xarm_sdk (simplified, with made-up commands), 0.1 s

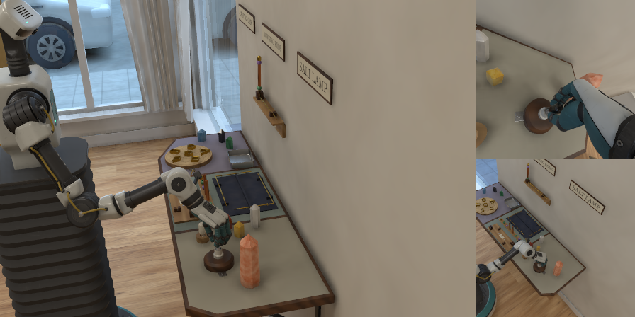R 531 -413 91, -1 -1 -100, 87 -49 0, 14, tips 16 33 124, 21 62 126, 4 63 125, -12 56 122, -28 58 110. Base. Camera 347 -1784 1049, 17 88 -44, 98 -21 -4
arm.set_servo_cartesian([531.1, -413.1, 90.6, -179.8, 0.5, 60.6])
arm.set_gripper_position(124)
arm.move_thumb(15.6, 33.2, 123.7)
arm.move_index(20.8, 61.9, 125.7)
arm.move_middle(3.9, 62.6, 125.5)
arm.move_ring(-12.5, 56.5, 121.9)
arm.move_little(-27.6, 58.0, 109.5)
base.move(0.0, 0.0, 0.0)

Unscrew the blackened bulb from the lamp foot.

arm.set_servo_cartesian([529.8, -413.1, 90.7, -179.7, -0.3, 88.1])
arm.set_gripper_position(0)
arm.move_thumb(15.6, 45.2, 119.7)
arm.move_index(20.8, 52.9, 122.7)
arm.move_middle(4.3, 57.0, 123.5)
arm.move_ring(-12.5, 57.1, 122.0)
arm.move_little(-27.6, 57.9, 109.5)
base.move(0.0, 0.1, 0.0)
